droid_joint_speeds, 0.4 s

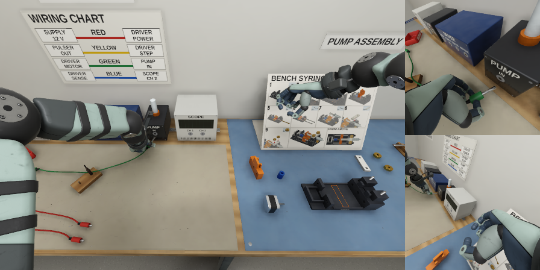R joints 147 47 36 86 29 -46 -45, 541 -238 251, -19 40 -90, 90 43 0, 11, tips 14 23 90, 15 56 91, 5 37 63, -9 34 55. L joints 126 17 28 95 42 -3 70, 596 210 35, 34 -44 -83, -24 -90 37, 4, tips 16 -27 90, 15 -49 91, 5 -37 53, -9 -36 47. Torso joints 636. Base. Head 0 45. Camera 136 -1 569, 70 0 -71, 0 -100 0

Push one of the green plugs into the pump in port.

[0.00, 0.00, 0.00, 0.00, 0.00, 0.00, 0.00, 0.86, 0.000, 0.000, 0.000, 0.000, 0.000, 0.000, 0.000, 0.000, 0.000, 0.000, 0.000, 0.000, -0.03, -0.01, -0.01, -0.08, -0.02, -0.03, -0.04, 1.00, 0.000, 0.000, 0.000, 0.000, 0.000, 0.000, 0.000, 0.000, 0.000, 0.000, 0.000, 0.000, 0.000, 0.000, 0.000, 0.000, 0.00, 0.00]
